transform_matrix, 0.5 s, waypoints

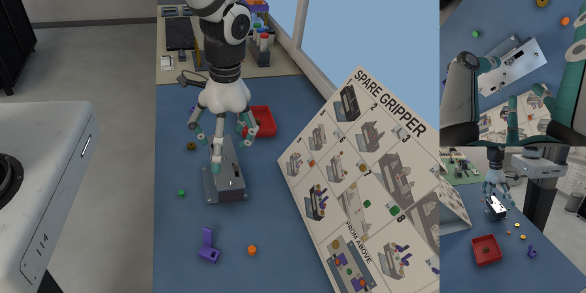R 403 272 130, 0 0 -100, 99 11 0, 73, tips 0 -44 146, 114 -37 128, 26 36 147, -26 36 147, -113 -37 128. Camera 364 -261 548, 4 77 -64, 100 -6 0
matrix: -0.113 0.994 0.000 0.403 0.994 0.113 0.003 0.272 0.003 0.000 -1.000 0.130; gripper: 0.073; thumb: 0.000 -0.044 0.146; index: 0.114 -0.037 0.128; middle: 0.026 0.036 0.147; ring: -0.026 0.036 0.147; little: -0.113 -0.037 0.128

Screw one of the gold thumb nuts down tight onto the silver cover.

matrix: -0.113 0.994 -0.001 0.403 0.994 0.113 0.002 0.272 0.002 -0.001 -1.000 0.132; gripper: 0.095; thumb: 0.000 -0.058 0.150; index: 0.105 -0.034 0.136; middle: 0.035 0.047 0.150; ring: -0.035 0.047 0.150; little: -0.105 -0.034 0.136
